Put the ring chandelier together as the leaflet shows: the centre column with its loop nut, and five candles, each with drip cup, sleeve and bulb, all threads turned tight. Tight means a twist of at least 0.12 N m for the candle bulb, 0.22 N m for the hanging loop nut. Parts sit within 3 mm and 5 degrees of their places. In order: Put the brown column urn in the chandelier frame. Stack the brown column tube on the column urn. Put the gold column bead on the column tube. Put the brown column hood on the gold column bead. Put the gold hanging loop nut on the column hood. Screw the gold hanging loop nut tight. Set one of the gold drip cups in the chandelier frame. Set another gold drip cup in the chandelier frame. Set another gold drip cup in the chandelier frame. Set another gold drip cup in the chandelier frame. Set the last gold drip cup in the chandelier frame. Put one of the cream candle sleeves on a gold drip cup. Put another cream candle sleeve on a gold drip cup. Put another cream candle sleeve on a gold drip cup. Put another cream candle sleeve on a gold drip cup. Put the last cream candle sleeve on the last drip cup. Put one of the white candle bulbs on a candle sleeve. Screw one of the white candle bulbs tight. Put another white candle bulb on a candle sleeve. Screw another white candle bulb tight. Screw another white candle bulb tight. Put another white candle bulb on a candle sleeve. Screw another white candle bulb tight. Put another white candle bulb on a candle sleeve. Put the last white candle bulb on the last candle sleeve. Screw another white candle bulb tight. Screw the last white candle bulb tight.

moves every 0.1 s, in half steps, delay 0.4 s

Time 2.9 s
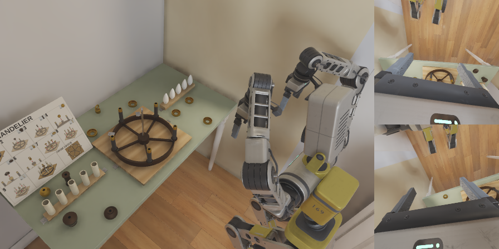C548 R616685452500600500428500430110e680658471 L565687415500600500429500430110e559661349

hold
R500494500 L500494500
R500482500e500482500 L500482500e500482500
R500466500e500464500 L500466500e500464500
R500454500e500456500 L500454500e500456502
R500448500e498456498 L500448500e502456504
R500452500e498458498 L500452500e502458502
R500460500e500460500 L500460500e500460500
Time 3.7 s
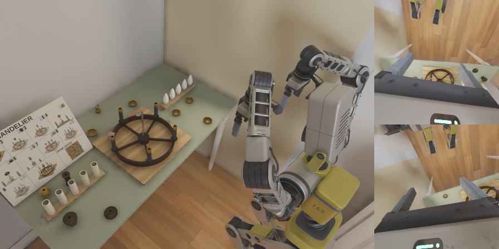C548 R616682453500600500428500430110e680657471 L564684415500600500429500430110e559660349

R500468500e502462502 L500468500e498462496
R500482500e504470504 L500482500e496470494
hold
hold
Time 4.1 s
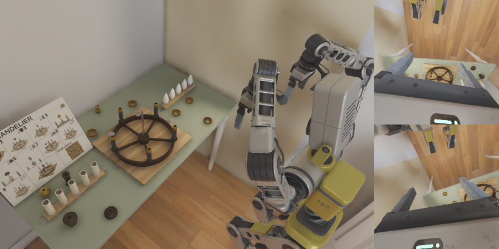C548 R616671453500600500428500430110e680647470 L565673415500600500429500430110e560650350

hold
hold
hold
B500500504
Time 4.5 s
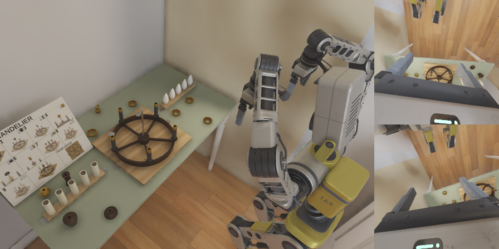C548 R616668452500600500428500430110e680641471 L565670415500600500429500430110e559644349

B501500514
B503500527
B504500540
R498500500 L498500498 B505500551
B505500561
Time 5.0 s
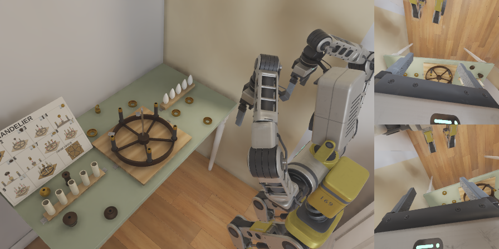C548 R616668452500600500429500429110e680641471 L564670414500600500429500429110e559644349

R498500498 B506501568
B506501571
B506500573
B506500572
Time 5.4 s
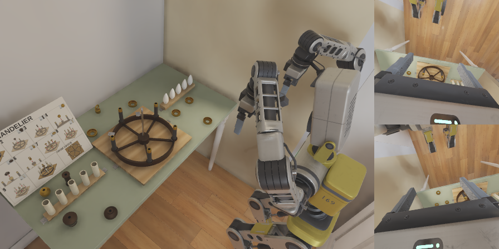C548 R606668449500600500439500421110e669641475 L560670404500600500439500420110e563644340

B506500568
B506501562
B505501554
B504500543
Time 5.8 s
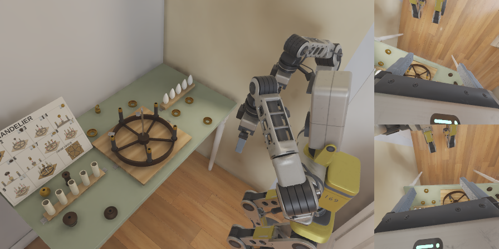C548 R592668440500600500458500409110e648641480 L557670387500600500459500409110e574644325

B503500531
R502500502 B502500518
L500500502 B502500506
R502500502 L500500502 B508500501
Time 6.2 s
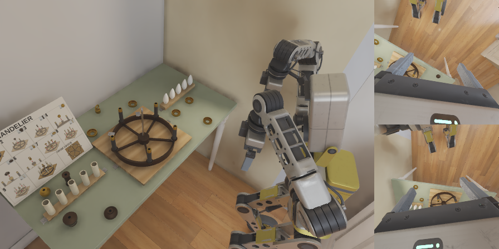C548 R581668431500600500475500403110e628641480 L557670372500600500476500403110e586644314

B519500503
B532500506
B542500508
B550500509
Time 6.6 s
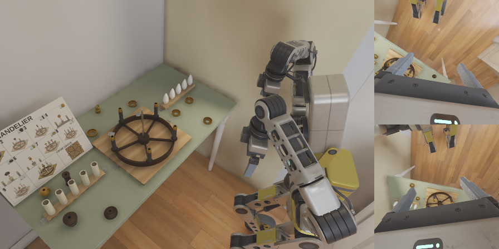C548 R579668428500600500480500402110e621641479 L557670368500600500480500402110e590644311

B557501511
R498500500 B562501512
B564501512
B564500512
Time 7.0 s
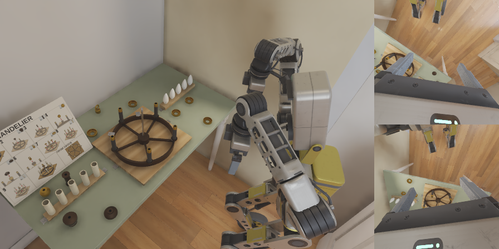C548 R563668430500600500482500402110e608641482 L543670370500600500482500402110e579644313

B562500512
B558501511
B551501509
B543500508
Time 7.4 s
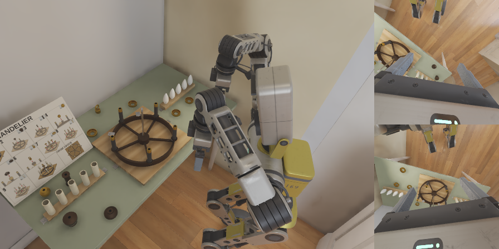C548 R535668433500600500485500401110e579641485 L516670372500600500486500401110e555644316

B534500507
B524500505
B513500502
B505500497
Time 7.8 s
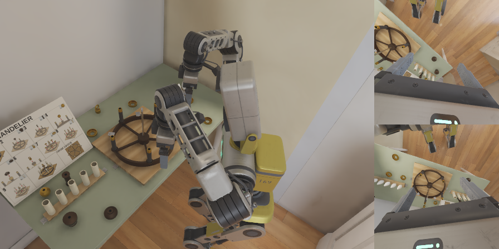C548 R509668434501600500488500401110e550641488 L492670372500600500489500401110e532644318

B504500487
B510500473
L496502502 B516500459
B521499448
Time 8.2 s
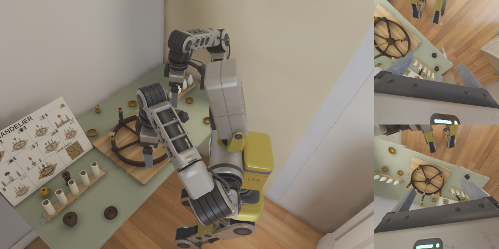C548 R500668434501600500490500401110e537641489 L484670372500600500490500401110e522644318

R500500502 B525498439
B528498432
L498500502 B529499429
B528499428
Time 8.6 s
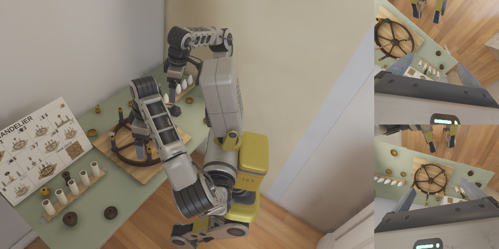C548 R498668441500600500480500402110e540641491 L476670381500600500480500402110e512644322

B527498430
B525498436
B522499444
B518499454
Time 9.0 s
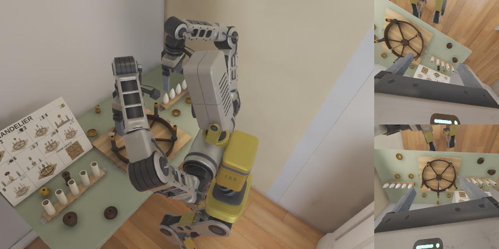C548 R495668456500600500460500408110e547641497 L461670402500600500460500408110e485644337

B513499466
B508500480
L502500498
L500500496
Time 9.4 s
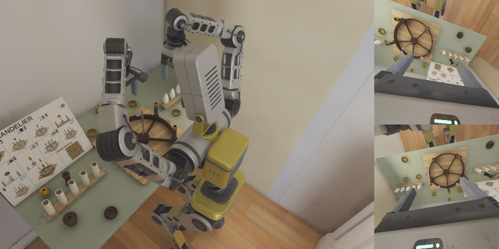C548 R496668471500600500443500418110e554641500 L452670424500600500444500417110e462644356

R500500498
hold
L500500500
hold
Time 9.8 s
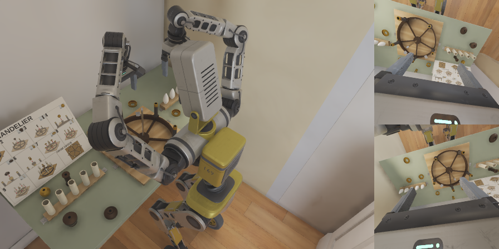C548 R496668474500600500439500421110e557641501 L450670430500600500440500420110e455644364

hold
hold
R489520513498510498466e488512521 L493520486498486496470e479516489
R478542528496520496500e480520534 L486542473495472492500e458534477
R467562541496528494500 L475562462493462488500e455542463
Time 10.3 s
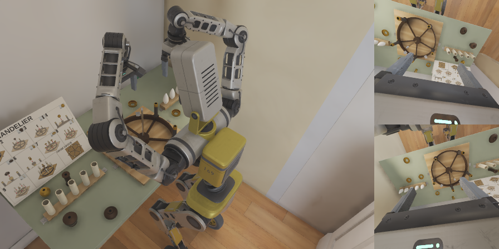C548 R497668474500600500439500421110e557641501 L451670429500600500440500420110e455644363

R461572545493534492500 L475570454493454488500e456550453
R459576547491536493500 L474574452495450486500e460558447
R459578549492536495500 L472576452497448484500e462566445
R457578549492536495500 L472576452497448484500e466574442
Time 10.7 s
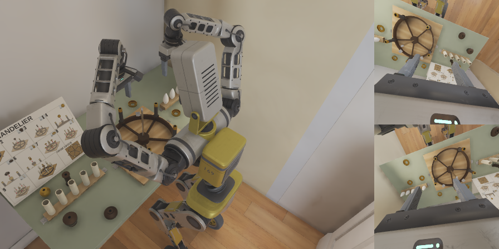C548 R493674478502600498432500427076e555643505 L448676426504600498451500413080e450648361

R457578549492536497500 L470576450499450484500e472584440
R457578549492536497500 L466578448501450486500e479592437
R457576549490536497500 L462578447501450486500e489598437
R457576549490536499500 L460578445503452486500e500604440
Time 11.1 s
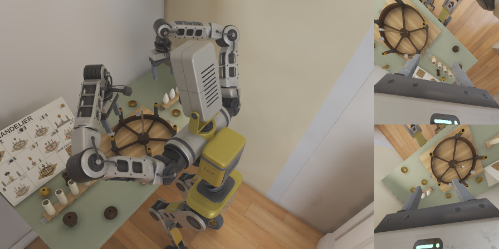C548 R484691489506599490414500449076e551648512 L443693415516599499488500401080e441661349

R455578549490538499500e473550538 L458578445503452486500
R455578547490538499500e471556538 L456576445505454488500
R455576549490536501500e473556536 L456574445507456489500
R455576549492536501500e474558534 L456574443507454489500
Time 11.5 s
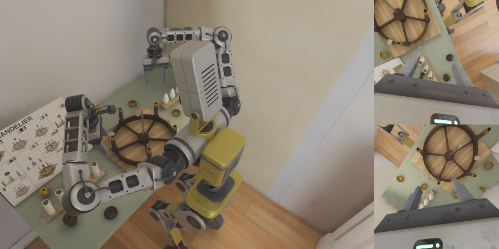C548 R475709500505598481403500474076e544654518 L435710403526596508527500404080e437681335

R455578549490536503500e474554526 L454576445507454489500
R454578550490536503500 L452574447509454489500e550562468
R454576550490536503500e475556518 L454570449509452491500
R454576550490536505500e477564520 L458564453510450493500
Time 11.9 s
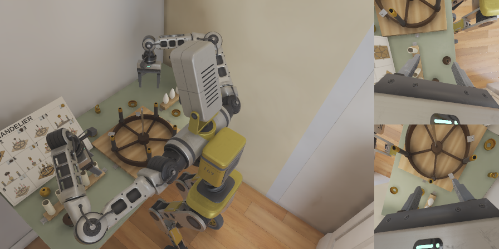C548 R465726510500596473400500503076e538666525 L425727391530592523559501419080e442703323

R454576552492538505500e477562514 L463556463514450495500
R454576552492538505500e473560508 L468548470514450495500
R452576552490536507500e470558502 L472540474514448495500
R452576552491536509500 L474534478514448497500
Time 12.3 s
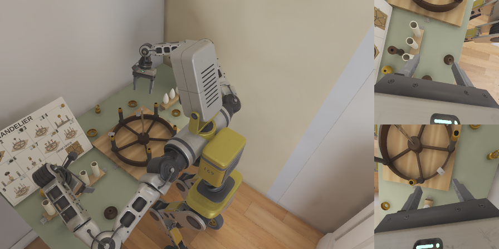C548 R455743521490594466405501530076e532678530 L415744379526588540584500446080e453719316

R452576550492536507500 L474530480514450499500
R457576545494532506500 L475528482516450501500e554540498
R465572539496526506500 L474530480516448503500e554544504
R478554522498516504500 L474530480514450503500e557542506
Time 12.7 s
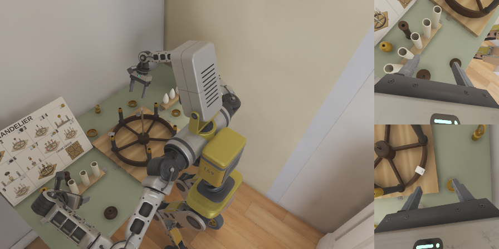C548 R445761533477591465417501556076e525692532 L408754372510582557599500483080e464729313

R490536507 L474530478514450505500e555540510
R498520500 L476534478514452505500e555530508
R500508498 L478538480510458505500e550510500
L487540487506474504500e534490494
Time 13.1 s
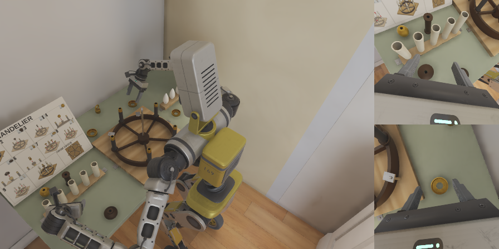C548 R436777542466588467432501573076e518707530 L403760368485574565598500522080e476738313

L496536496e515482489
L500522500e505482490
L500508500e501484492
hold
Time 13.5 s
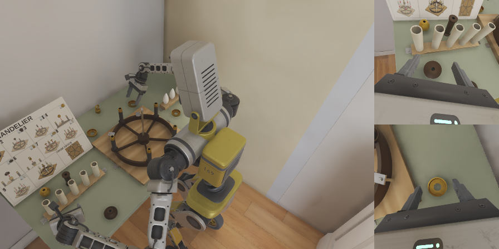C548 R436781542465588467432500573076e516710528 L398768364461567563585500553080e488744314

hold
hold
R500516500 L500524500e502492496
R500530500 L500544500e499484492
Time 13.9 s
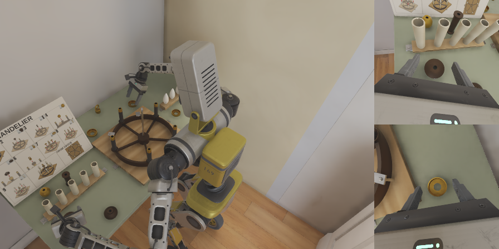C548 R436781542465588468432500574076e516710529 L397772363460567563584500554080e489740312

R500530500500500502500 L500546500e497482492
R500522500 L500538500e495484492
R502512500 L500522500e498492496
Le500496498
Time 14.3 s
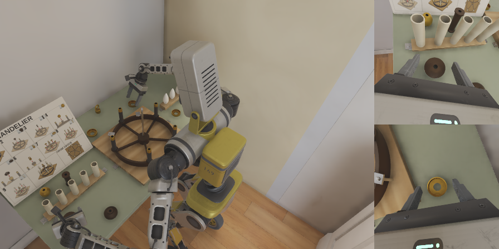C548 R436783542465588468432500573076e516711528 L397776363460567563584499554080e489739311

hold
hold
L500500500500500500460
L500500500500500500460
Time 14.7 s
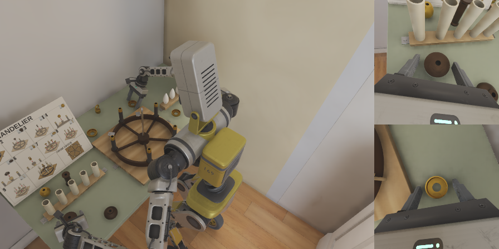C548 R436787542464588468432500573076e515715528 L397783363460567563584500554080e488736310

L500500500500500500460
L500500500500500500490
L502484502500500500490
L503458508498500502490
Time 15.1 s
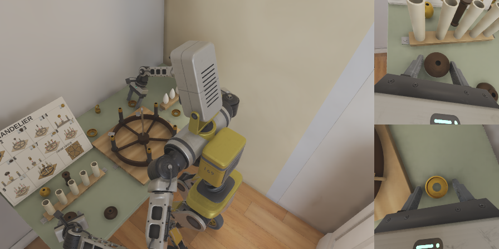C548 R436787542464588468432500574076e516714528 L397783363460567563584500554053e488736310

L508436527
L514424551500498500500e497476492
L517418565502496500500e492480495
L517418571502496500500e481476493
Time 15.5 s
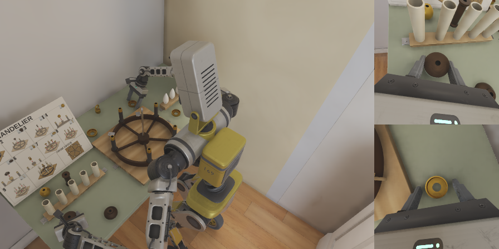C548 R436787542464588468432500574076e516714528 L398780364460567563584500554053e489735310

L519418571e472476496
L519418571500498500500e462480499
L519418571500496500500e452480502
L517420571e438478507
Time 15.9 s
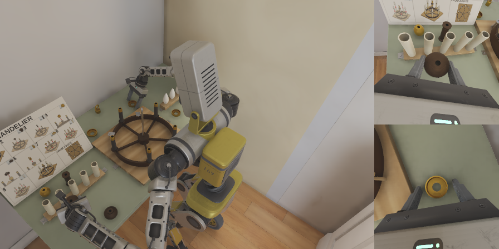C548 R436787542464588468432500574076e516714528 L401763375458567562583500556053e488729308

L517420571502498500500e431476511
L519420573502496500500e423472516
L522422575500494500500e413464522
L524428578500494500500
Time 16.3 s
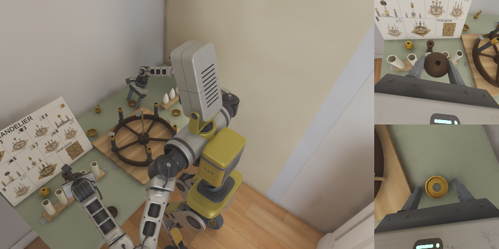C548 R436787542464588468432500574076e516714528 L405745391457567560582501558053e480724307

L526434580502494500500
L530438584502492500500
L532442586500490500500
L535446588500490500500
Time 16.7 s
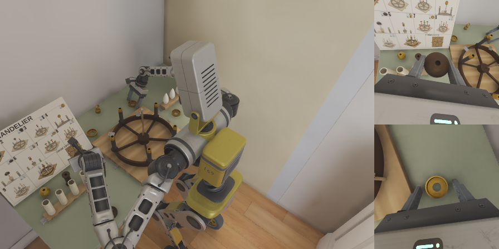C548 R436787542464588468432500574076e516714528 L409728407455567559580501560053e462718311

L539450587502490500500
L547458589502492500500e444416606
L554468586500492500500e460414611
L564480584500492500500e472420616
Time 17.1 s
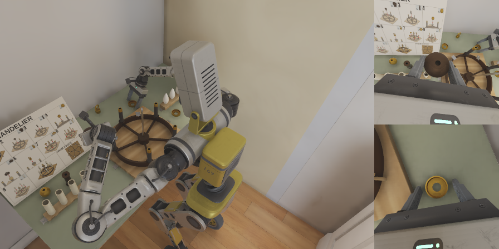C548 R436787542464588468432500574076e516714528 L416715426451567556576501565053e441703324

L574494579e487430619
L580502572502496500500e499438618
L583510568e513446621
L585512568500498500500e523452623
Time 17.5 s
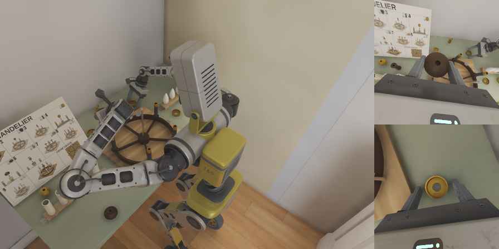C548 R436787542464588468432500574076e516714528 L427706445447567552571501571053e427685348

L583514566500498500500e533458620
L579516562500496500500e542468613
L562520546e536482586
L532524522
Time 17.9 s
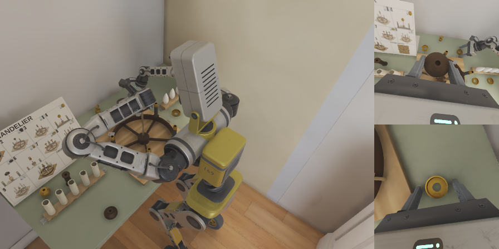C548 R436787542464588468432500574076e515714528 L444708461446567551569500573053e427670375

L508522505
L500516500
L500508500
L500504500
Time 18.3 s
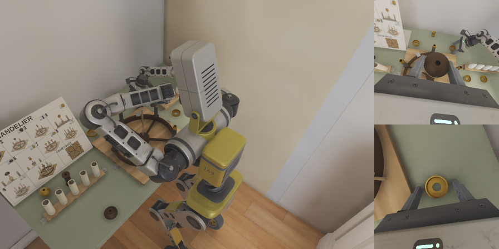C548 R436787542464588468432500574076e516714528 L459712473444567549567501574053e435663399

L500502500
hold
hold
L498508500
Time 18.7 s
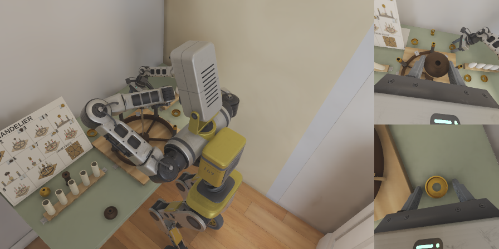C548 R436787542464588468432500574076e516714528 L460715473445567550567501574053e435664401

L496514502
L496512502
L498506500
L500506498
L500510498
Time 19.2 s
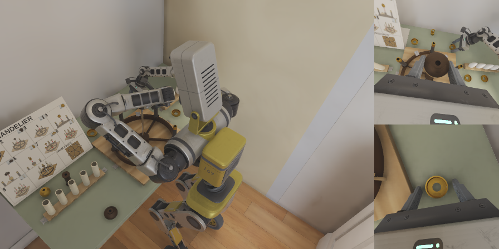C548 R436787542464588468432500574076e516714528 L459716473445567550567501574053e435665402

L500514500
L500512500
L500506500
L500502500
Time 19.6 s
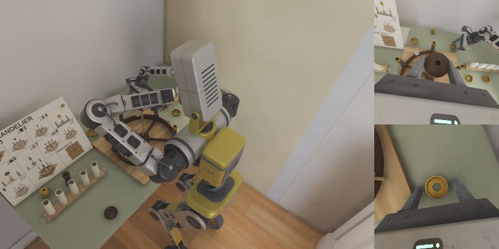C548 R436787542464588468432500574076e516714528 L459718473445567550567501574053e434666402

hold
hold
L502522500
L502548500
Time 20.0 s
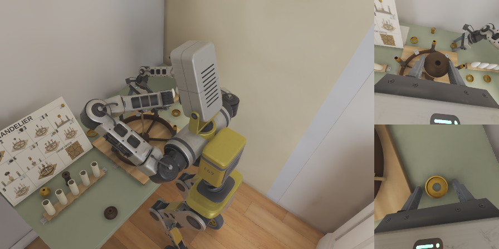C548 R436787542464588468432500574076e516714528 L459720474445567550567501574053e434667403

L500570500
L500582500e494534532
L500588500e495536534
L500588500e495544536
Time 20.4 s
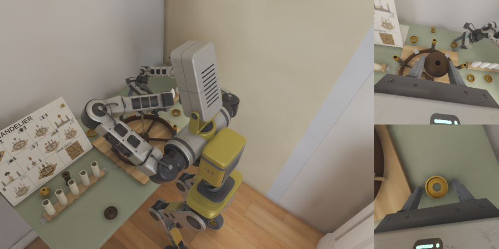C548 R436787542464588468432500574076e516714528 L459724474445567550567501574053e434668404

L500588500e495550536
L500586500e499552536
L500584500e502552534
L500578500e502552528
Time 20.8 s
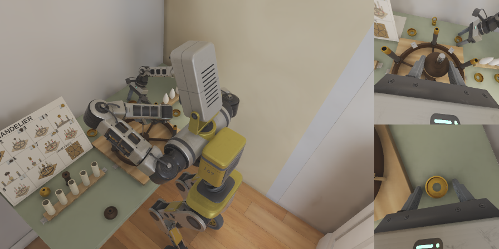C548 R436787542464588468432500574076e516714528 L459742474445567550567501574053e432675412

L500560500e504542522
L500540500e503526514
L500520500
hold
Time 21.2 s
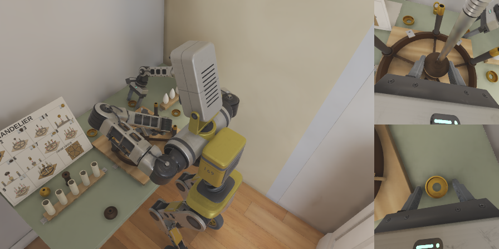C548 R436787542464588468432500574076e516714528 L459762474445567550567501574053e432687420

L500502498500500498500
hold
hold
L500504500498500500518
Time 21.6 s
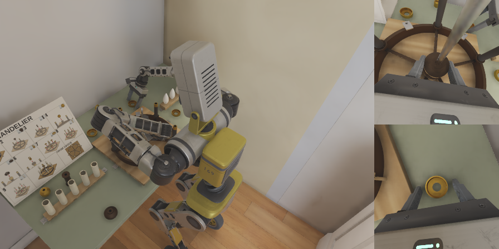C548 R436787542464588468432500574076e516714528 L459769474444566550567500574053e433694423

hold
L500502500
hold
L502494498
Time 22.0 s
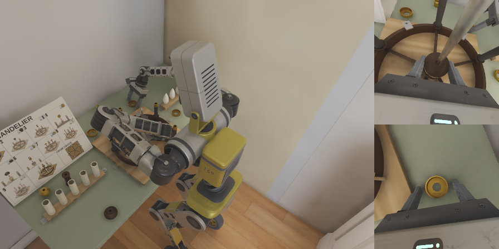C548 R436787542464588468432500574076e516714528 L459769474445566550567500574053e433694423

L511474489
L518454475500496500500
L504452450500478500500
L483460427500460500500e497486490
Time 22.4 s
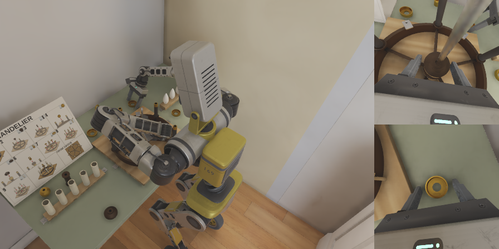C548 R436787542464588468432500574076e516714528 L459769474445567550567500574071e433694423

L468468416500448500500e497476488
L458474415500444500500e507454485
L450474419500442500500e506440473
L440468426500440502500e503436460
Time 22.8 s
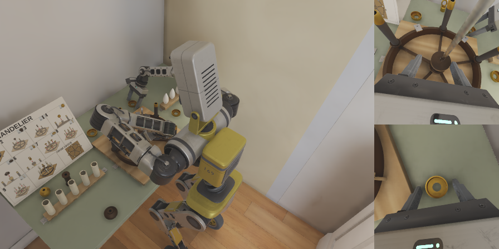C548 R436787542464588468432500574076e516714528 L461760465440567544559500581071e433690422

L431460435498440500500e492448440
L422456446498442500500e486450425
L413452456500444500500e492452422
L409446467500446500500e493466426
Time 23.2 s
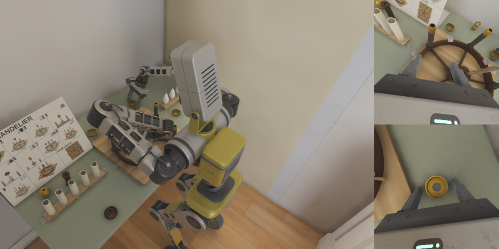C548 R436787542464588468432500573076e515714528 L451754447427567516521500598071e433681417

L410444471500448500500
L409448469500448502500
L409460465500446502500
L409476461500446500500
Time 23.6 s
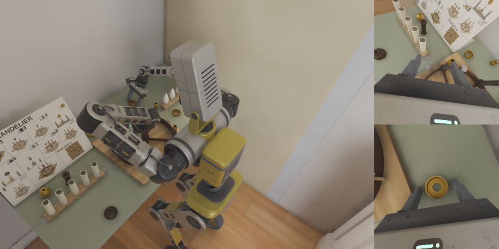C548 R436787542464588468432500574076e516714528 L433743436428567483478500597071e431670402

L412502452498446500500
L420530446498448502500
L430554443500454502500
L440568444500458502500
